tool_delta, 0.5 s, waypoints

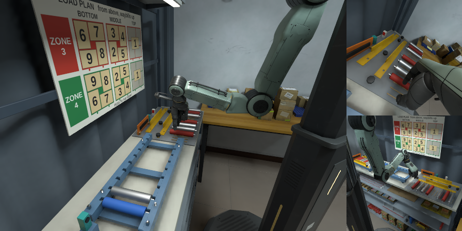R 25 429 817, -6 99 -11, 29 12 95, 20, tips 19 29 149, 20 83 150, 8 52 89, -13 49 80. Base. Camera 1385, 1 41 91, 100 -2 0

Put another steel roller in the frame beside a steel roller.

R483608522482497495499t500500500i499499500m500499500r500500499 B500500500
